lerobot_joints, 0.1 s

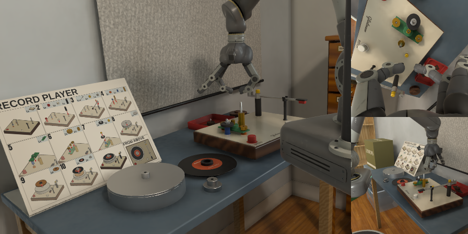R joints 12 18 20 107 -22 64 -57, 568 57 171, 3 4 -100, 64 77 5, 21, tips 0 -23 158, 30 122 159, 0 21 160, -30 125 157. Torso joints 630. Base. Camera -485 604 390, 93 -28 -24, -31 -95 -9
{"j1.pos": 12.1, "j2.pos": 18.3, "j3.pos": 20.5, "j4.pos": 106.6, "j5.pos": -22.5, "j6.pos": 63.6, "j7.pos": -57.0, "grip.pos": 14, "thumb_x.pos": 0.0, "thumb_y.pos": -23.2, "thumb_z.pos": 157.9, "index_x.pos": 30.3, "index_y.pos": 121.9, "index_z.pos": 159.5, "middle_x.pos": 0.0, "middle_y.pos": 20.8, "middle_z.pos": 160.3, "ring_x.pos": -30.3, "ring_y.pos": 124.5, "ring_z.pos": 156.9, "t1.pos": 630.3, "forward.pos": 0.0, "left.pos": 0.0, "turn_left.pos": 0.0}

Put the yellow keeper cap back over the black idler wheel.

{"j1.pos": 14.4, "j2.pos": 21.5, "j3.pos": 21.9, "j4.pos": 106.3, "j5.pos": -23.8, "j6.pos": 60.3, "j7.pos": -55.6, "grip.pos": 13, "thumb_x.pos": 0.0, "thumb_y.pos": -23.2, "thumb_z.pos": 158.1, "index_x.pos": 30.3, "index_y.pos": 125.2, "index_z.pos": 156.3, "middle_x.pos": 0.0, "middle_y.pos": 19.9, "middle_z.pos": 159.6, "ring_x.pos": -30.3, "ring_y.pos": 124.7, "ring_z.pos": 156.8, "t1.pos": 630.7, "forward.pos": -0.1, "left.pos": 0.0, "turn_left.pos": 0.0}
